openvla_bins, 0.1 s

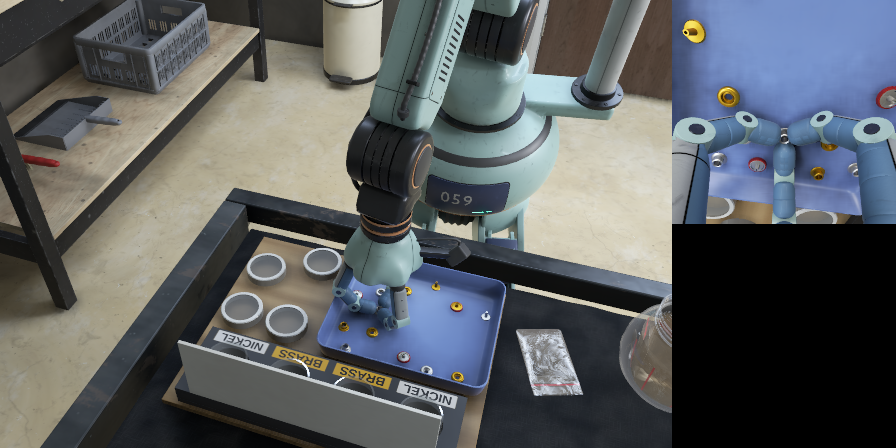R 57 117 863, 0 75 66, -59 53 -61, 8, tips 0 -12 132, 10 6 132, -10 6 132. Base. Camera 668, 0 -75 -66

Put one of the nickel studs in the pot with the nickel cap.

128 128 128 128 128 128 0 128 127 128 128 128 128 128 128 128 128 128 128
